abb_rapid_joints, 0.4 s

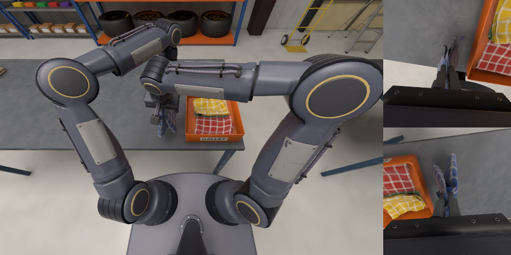R joints -36 30 27 92 -38 67 76, 377 108 1045, 30 13 -94, 1 99 14, 7. L joints -8 39 30 68 -35 103 -143, 479 106 1044, -18 14 -97, -1 -99 -14, 5. Torso joints 452. Base. Head 0 58. Camera 41 -2 1451, 53 0 -85, 0 -100 0
T_ROB_R: MoveAbsJ [-35.8,30.4,26.7,92.1,-38.2,66.8,75.6], vmax, fine, tool0;
T_ROB_R: g_MoveTo 7.0;
T_ROB_L: MoveAbsJ [-7.6,38.6,29.9,67.7,-34.8,103.2,-142.7], vmax, fine, tool0;
T_ROB_L: g_MoveTo 5.2;
Set_torso [452.3];
Set_base [0.0,0.0,0.0];
Set_head [-0.1,58.0];

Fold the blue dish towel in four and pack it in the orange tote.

T_ROB_R: MoveAbsJ [-35.8,30.4,26.7,92.0,-38.1,66.8,75.6], vmax, fine, tool0;
T_ROB_R: g_MoveTo 6.8;
T_ROB_L: MoveAbsJ [-7.6,38.6,29.9,67.7,-34.9,103.2,-142.7], vmax, fine, tool0;
T_ROB_L: g_MoveTo 7.1;
Set_base [-1.6,-14.0,0.0];
Set_head [0.0,57.9];
